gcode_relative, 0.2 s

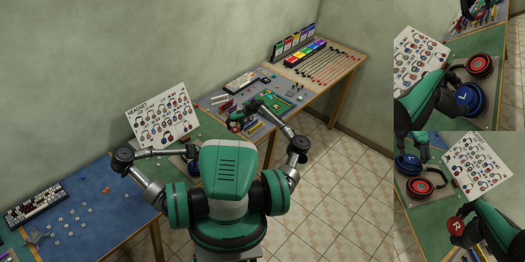R 620 -188 127, -1 -1 -100, 43 90 -1, 47, tips 15 15 124, 24 77 126, 6 77 126, -10 41 62, -21 40 56. L 448 68 79, 0 -1 -100, -98 21 0, 47, tips 15 -12 125, 24 -74 125, 6 -74 125, -10 -40 62, -21 -39 56. Base. Camera -694 232 1426, 71 -11 -70, -15 -99 0

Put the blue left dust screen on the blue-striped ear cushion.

T1 G91 G1 X0.0 Y0.0 Z0.0 A0.0 B0.0 C0.0 S32.5
T2 G91 G1 X-1.2 Y-2.1 Z-8.2 A0.0 B0.0 C0.0 S32.2
